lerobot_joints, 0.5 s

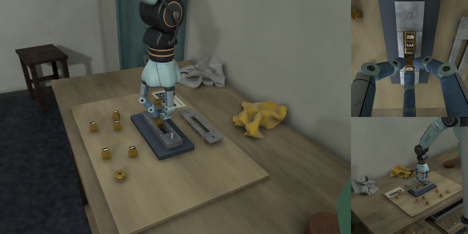R joints -18 32 102 -5 37 42, 464 152 83, 2 -1 -100, 94 -34 2, 13, tips 0 -15 146, 13 7 146, -12 7 145. Torso joints 260. Base. Camera 298 -417 449, 29 79 -53, 95 -31 5
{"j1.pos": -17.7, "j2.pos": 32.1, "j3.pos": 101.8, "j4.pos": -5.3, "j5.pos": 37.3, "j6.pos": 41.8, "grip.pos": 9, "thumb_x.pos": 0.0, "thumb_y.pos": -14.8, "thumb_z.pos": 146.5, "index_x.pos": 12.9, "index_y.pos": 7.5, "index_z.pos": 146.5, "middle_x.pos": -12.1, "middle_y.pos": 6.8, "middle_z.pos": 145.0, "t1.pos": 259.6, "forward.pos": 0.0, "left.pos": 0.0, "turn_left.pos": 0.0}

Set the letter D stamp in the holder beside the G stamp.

{"j1.pos": -17.5, "j2.pos": 34.0, "j3.pos": 101.6, "j4.pos": -4.6, "j5.pos": 35.5, "j6.pos": 41.2, "grip.pos": 0, "thumb_x.pos": 0.0, "thumb_y.pos": -9.7, "thumb_z.pos": 144.4, "index_x.pos": 7.8, "index_y.pos": 2.3, "index_z.pos": 143.3, "middle_x.pos": -7.8, "middle_y.pos": 4.6, "middle_z.pos": 143.0, "t1.pos": 259.6, "forward.pos": -0.1, "left.pos": -0.2, "turn_left.pos": 0.0}
